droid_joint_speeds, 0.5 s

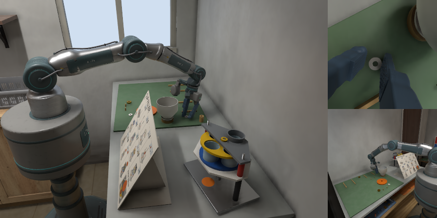R joints -14 76 46 -4 74 -28, 691 143 26, -26 -13 -96, -68 73 9, 27. Torso joints 243. Base. Camera 408 -1023 733, 12 86 -49, 99 -14 -1

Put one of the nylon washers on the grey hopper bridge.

[0.15, 0.14, -0.32, 0.15, 0.12, 0.34, 0.70, 0.000, 0.000, 0.000, 0.002]
